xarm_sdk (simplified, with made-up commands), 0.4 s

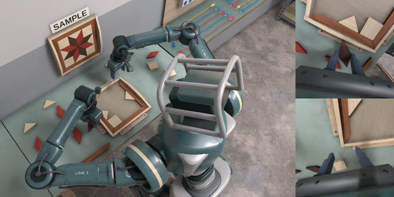R 512 -46 60, 11 2 -99, -12 99 1, 61. L 371 214 60, 0 1 -100, -98 -22 0, 33. Base. Camera -122 422 1051, 36 -40 -84, -67 -74 6
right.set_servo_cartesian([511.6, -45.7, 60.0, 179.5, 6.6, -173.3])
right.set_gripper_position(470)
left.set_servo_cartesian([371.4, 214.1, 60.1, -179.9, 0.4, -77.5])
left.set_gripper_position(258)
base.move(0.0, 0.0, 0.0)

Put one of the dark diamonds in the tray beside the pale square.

right.set_servo_cartesian([583.8, -69.1, 57.4, 179.8, 10.6, -169.6])
left.set_servo_cartesian([373.9, 124.9, 58.0, -180.3, -0.3, -87.1])
left.set_gripper_position(201)
base.move(-0.1, 0.0, 0.0)
